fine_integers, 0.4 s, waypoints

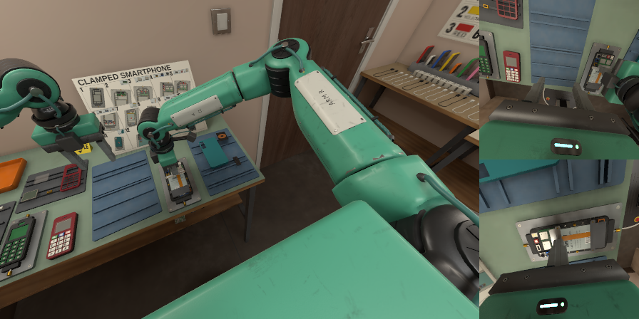R 584 3 42, 0 0 -100, -100 1 0, 0. L 575 169 193, 0 0 -100, 0 -100 0, 58. Base. Camera 127 -33 551, 59 -29 -75, -44 -90 0
58432,309,4202,22109,-22313,51,0,57467,16949,19311,31397,-65,35,5819,0,0,0

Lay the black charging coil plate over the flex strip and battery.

62309,-5894,5940,25765,-17555,-490,4000,57446,16924,19309,31398,-70,45,5819,-5,0,2
